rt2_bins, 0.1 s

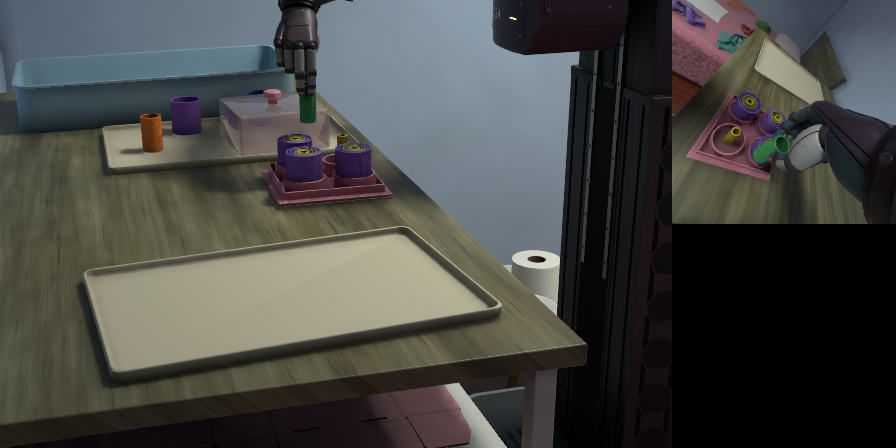R 422 -52 143, 1 0 -100, 28 96 0, 19, tips 13 24 104, 20 56 105, 5 54 105, -8 35 47, -18 35 43. Base. Camera 749 1438 475, -23 -91 -34, -97 25 -2

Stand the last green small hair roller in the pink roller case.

0 118 134 127 128 128 141 243 128 128 128 128 128 128 128 128 128 128 128 128 128 128 128 128 128 128
